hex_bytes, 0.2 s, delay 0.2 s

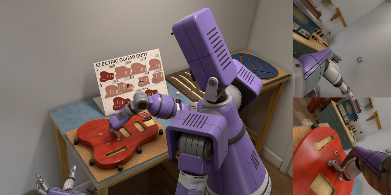R -104 1093 1243, -25 90 36, -79 3 -62, 3, tips 16 34 124, 16 58 126, 7 45 64, -11 42 57. L -257 872 765, -29 0 96, 95 -12 29, 96, tips 15 12 123, 21 -106 124, 4 -106 125, -13 -107 122. Base. Camera 1181, 3 58 81, 100 -5 0

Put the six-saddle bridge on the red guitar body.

811801825800800800FFF800800800800800800800800800800800800800800800800800800000800800800800800800800800800800800800800800800
